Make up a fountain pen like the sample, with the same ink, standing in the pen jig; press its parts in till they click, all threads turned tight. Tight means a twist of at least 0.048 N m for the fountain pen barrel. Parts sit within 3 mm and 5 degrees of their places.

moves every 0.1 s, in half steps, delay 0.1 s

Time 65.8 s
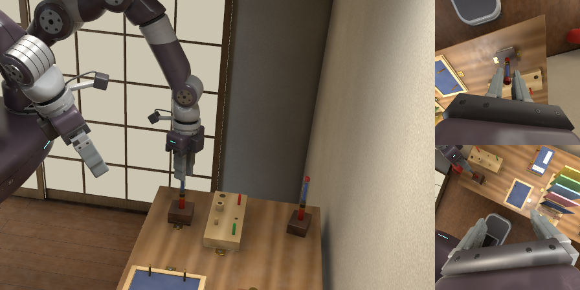C529 R453640478538590521548500412094e372551476 L492693551499600500528500596022e453578558

L498498500500386500500
L498498500500384500500
L498498500500384500500
L498498500500384500500
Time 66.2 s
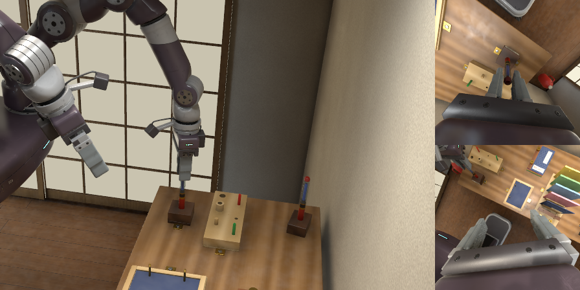C529 R453639478538590521548500412094e372551476 L492693551499600500458499591022e454578558

L498498500500384500500
L498498500500386498500
L498498500500388498500
L496498500500398500500
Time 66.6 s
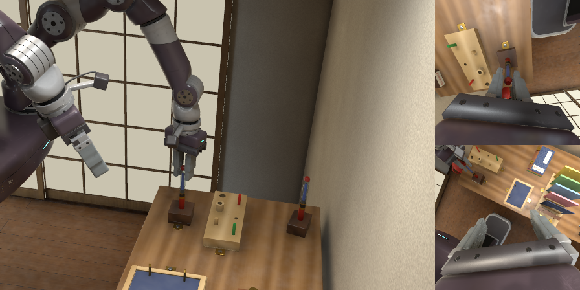C529 R453639478538590521548500412094e372551476 L492693551500600500405499530022e453578558

L498498500500416500500
L498498500500450500500
hold
hold
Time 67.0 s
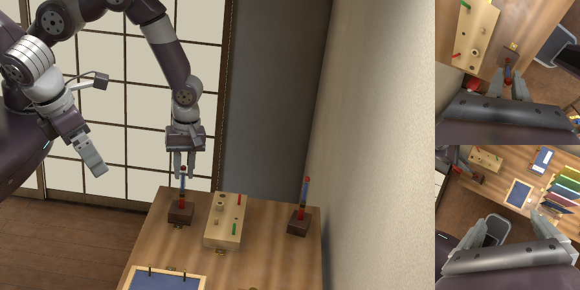C529 R453639478538590521548500412094e372551476 L492693551499600500402499481022e453578558

hold
L498498502500500500488
hold
hold
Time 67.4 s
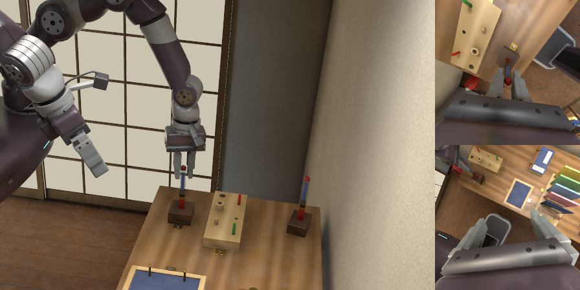C529 R453639478538590521548500412094e372551476 L492693551499600500402499481014e453578558

hold
L498500500500526500500
L498500500500570500500
L498500500500602500500
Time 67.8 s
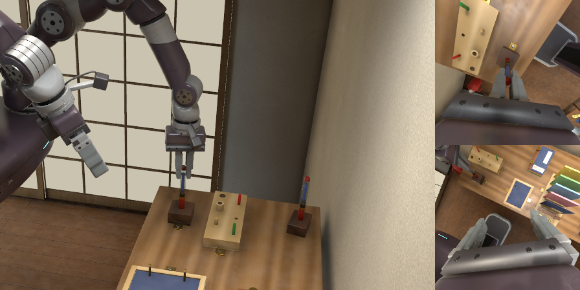C529 R453639478538590521548500412094e372551476 L492693551499600500400499503014e453578558

L498500500500612500500
L498500500500614500500
L498500500500616500500
L498500502500616500500
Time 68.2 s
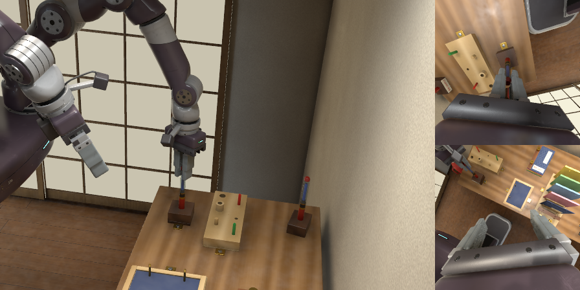C529 R453639478538590521548500412094e372551476 L492693551499600500434500575014e453578558

L498500502500616500500
L498500502500616500500
L498500500502616500500
L498500500502616500500
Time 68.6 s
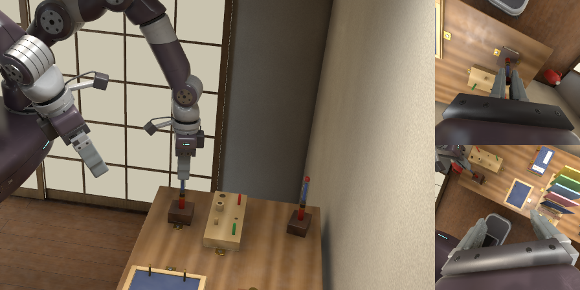C529 R453639478538590521548500412094e372551476 L492693551499600500511500599014e453578558

L500500502500616500500
L500500502500616500500
L498500502500614498500
L498498500500616498500
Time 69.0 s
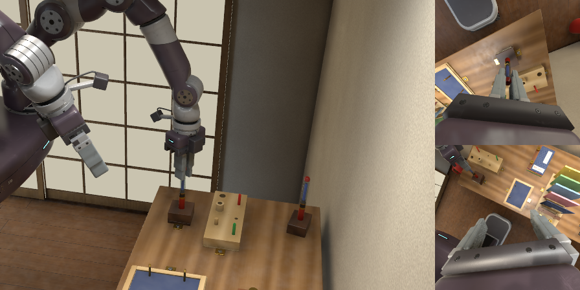C529 R453639478538590521548500412094e372551476 L492693551499600500581501559014e453578558

L500498500500614500500
L500498500500616500500
L498498500500616498500
L498498500500616498500
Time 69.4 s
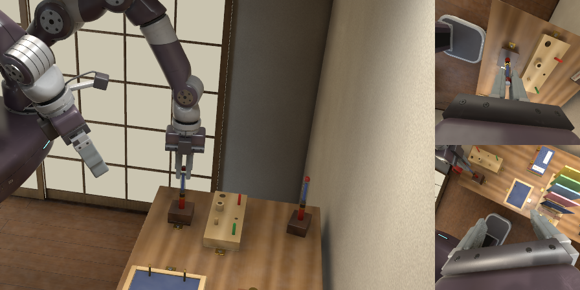C529 R453639478538590521548500412094e372552476 L492693551499600500598501480014e453578558

L500498500500616500500
L500500502500616500500
L498500502500616500500
L498500500500610498500
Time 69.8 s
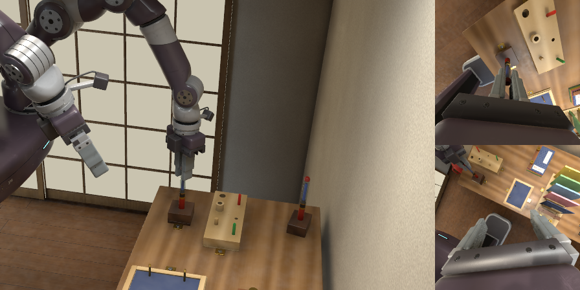C529 R453639478538590521548500412094e372551476 L492693551499600501552501414015e453578558

L498500500500596500500
L496498500500568500500
L496498500500534500500
hold
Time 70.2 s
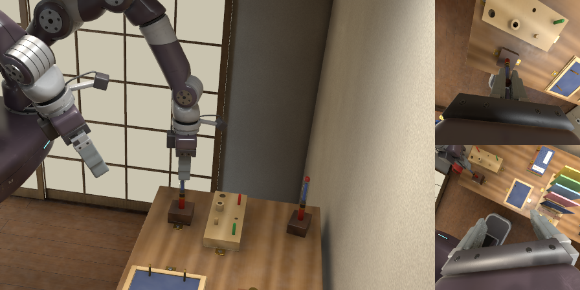C529 R453640478538590521548500412094e372552476 L492693551500600500505500400014e453578558

hold
L496498500500500502536
hold
hold
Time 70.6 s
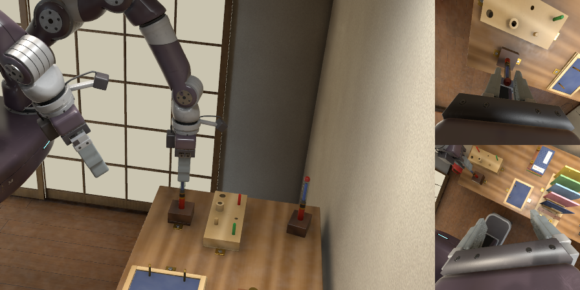C529 R453639478538590521548500412094e372552476 L492693551499600500504501400050e453578558

L498500500
L498494500
L498468500
L496436500
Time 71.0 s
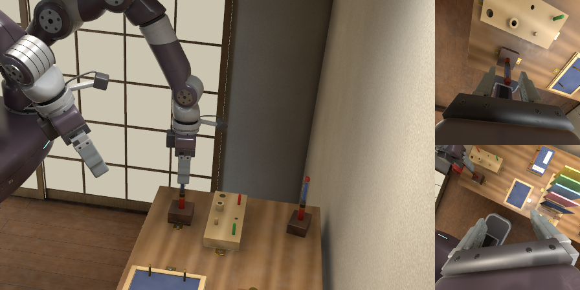C529 R453640478538590521548500412094e372552476 L492691551499600501504501400050e452577558

L490414503
L482406503
L460416507
L441432510
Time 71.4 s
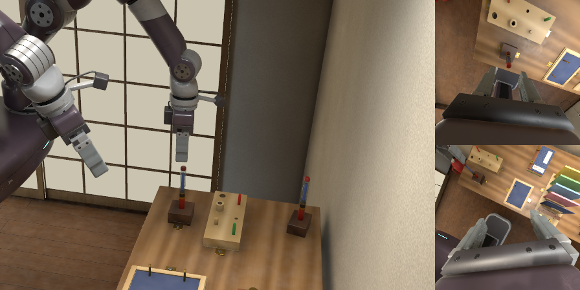C529 R453639478538590521548500412094e372551476 L488673551500600500504501400050e440566560

L435460511
L443482510
L464496506
hold
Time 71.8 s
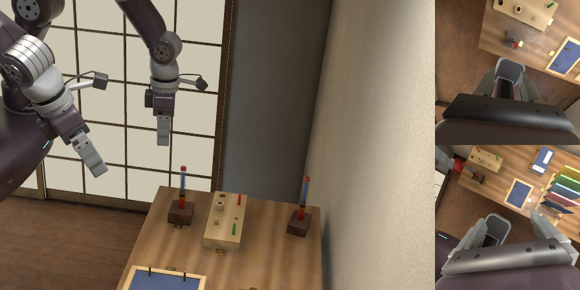C529 R453639478538590521548500412094e372551476 L477668553500600500504501400050e430560562

hold
hold
hold
hold
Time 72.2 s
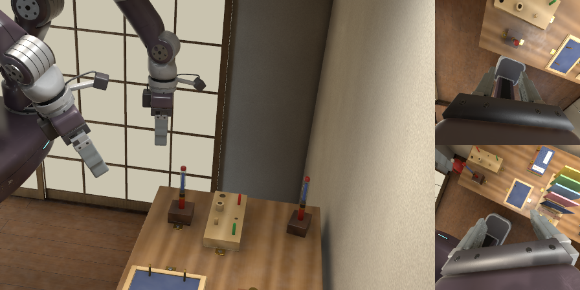C529 R453639478538590521548500412094e372551476 L477668553499600501504501400050e430560562

hold
hold
hold
hold
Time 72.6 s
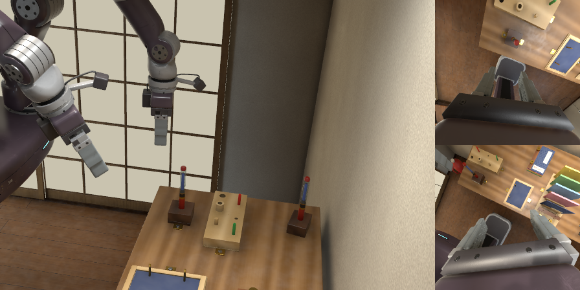C529 R453639478538590521548500412094e372551476 L477668553499600501504501400050e430560562

hold
hold
hold
hold
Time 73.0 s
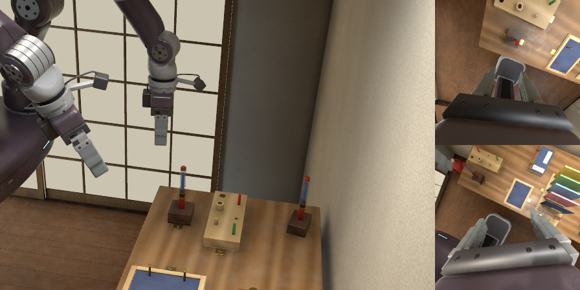C529 R453639478538590521548500412094e372551476 L477668553499600501504501400050e430560562

done
